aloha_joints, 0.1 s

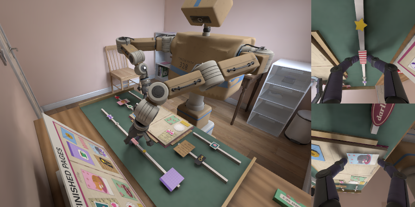R joints 92 39 -102 127 -56 -3 -12, 292 -122 43, -5 42 -91, -99 -11 0, 77, tips 0 -48 146, 0 45 147. L joints 91 -11 -136 24 -35 55 -23, 548 34 35, 0 -42 -91, 100 -1 0, 17, tips 0 17 146, 0 -17 147. Torso joints 450. Base. Camera 798 448 524, -58 -63 -52, -74 67 2
[1.591, -0.192, -2.378, 0.417, -0.612, 0.964, -0.404, 0.14, 0.000, 0.017, 0.146, 0.000, -0.017, 0.147, 1.611, 0.686, -1.783, 2.213, -0.969, -0.046, -0.207, 0.61, 0.000, -0.048, 0.146, 0.000, 0.045, 0.147, 0.450, 0.000, 0.000, 0.000]

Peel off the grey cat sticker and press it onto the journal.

[1.591, -0.192, -2.378, 0.417, -0.613, 0.964, -0.404, 0.00, 0.000, 0.014, 0.145, 0.000, -0.014, 0.146, 1.611, 0.685, -1.783, 2.213, -0.969, -0.045, -0.206, 0.65, 0.000, -0.050, 0.146, 0.000, 0.049, 0.147, 0.450, 0.000, 0.000, 0.000]
